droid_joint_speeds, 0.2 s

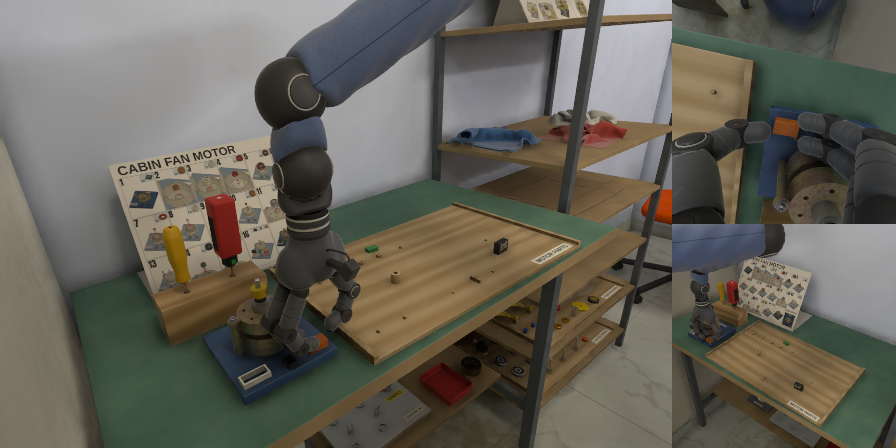R joints 87 16 -117 103 -63 -9 77, 649 19 41, 0 0 -100, -15 99 0, 30, tips 0 -26 159, 15 25 160, -15 28 160. Torso joints 893. Base. Camera 193 267 445, 78 -50 -39, -56 -82 -7

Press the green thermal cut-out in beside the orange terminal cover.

[0.17, 0.10, 0.12, 0.15, -0.15, 0.13, 0.06, 0.88, 0.000, -0.005, -0.005, 0.000, 0.000, 0.000, 0.000, -0.049, 0.001, 0.001, 0.000, 0.000, 0.00]
